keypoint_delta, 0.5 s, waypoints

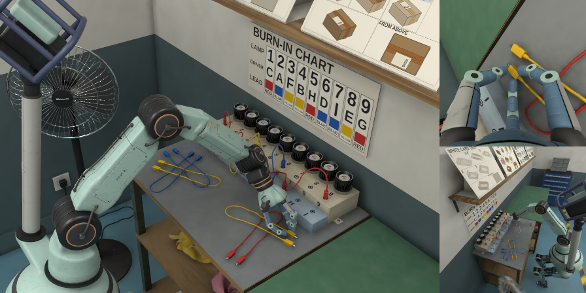R 218 1137 1179, 49 75 -45, -56 66 49, 20, tips 0 -18 146, 15 9 146, -15 9 147. Base. Camera 1161, 0 57 82, 100 0 0

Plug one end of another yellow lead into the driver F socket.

R502511498498503503504496498t500504500i497498500m504498500 B500500500
